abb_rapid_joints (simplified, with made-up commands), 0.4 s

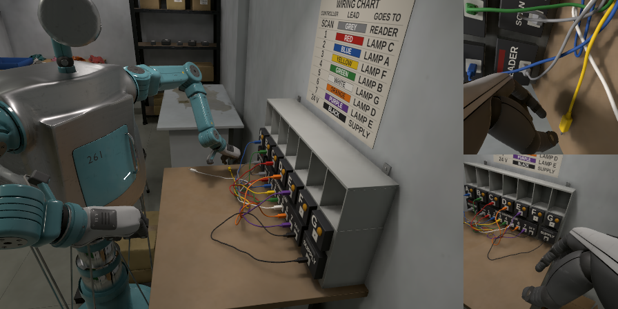R joints -25 103 21 130 124 -31 0, 359 -202 288, -23 46 -86, 83 56 8, 16, tips 16 25 125, 15 69 126, 7 44 74. L joints 77 86 -125 116 11 -73 88, 282 562 48, -27 48 -84, -87 -50 0, 14, tips 15 -26 124, 15 -68 126, 6 -43 74. Torso joints 356. Base. Camera 691 -535 692, -31 83 -46, 93 36 3
T_ROB_R: MoveAbsJ [-24.9,103.4,20.8,130.1,124.4,-30.5,-0.4], v10, fine, tool0;
T_ROB_R: g_MoveTo 16.4;
T_ROB_R: Set_thumb [15.6,24.9,124.7];
T_ROB_R: Set_index [15.2,69.0,125.7];
T_ROB_R: Set_middle [6.6,43.6,74.3];
T_ROB_L: MoveAbsJ [77.1,86.4,-125.1,116.4,11.0,-73.0,88.5], v10, fine, tool0;
T_ROB_L: g_MoveTo 13.9;
T_ROB_L: Set_thumb [14.9,-26.5,124.2];
T_ROB_L: Set_index [15.1,-67.6,125.5];
T_ROB_L: Set_middle [6.5,-43.3,74.4];
Set_torso [356.1];
Set_base [0.0,0.0,0.0];

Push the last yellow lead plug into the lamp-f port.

T_ROB_R: MoveAbsJ [-25.2,103.5,21.0,130.0,124.6,-30.4,-0.6], v10, fine, tool0;
T_ROB_R: g_MoveTo 16.2;
T_ROB_R: Set_thumb [15.4,24.9,124.7];
T_ROB_R: Set_index [15.2,69.4,125.6];
T_ROB_R: Set_middle [6.6,42.9,73.8];
T_ROB_L: MoveAbsJ [75.8,84.1,-125.6,114.5,11.1,-73.3,90.5], v30, fine, tool0;
T_ROB_L: Set_thumb [14.9,-26.4,124.2];
T_ROB_L: Set_index [15.4,-67.6,125.0];
T_ROB_L: Set_middle [6.4,-43.2,74.5];
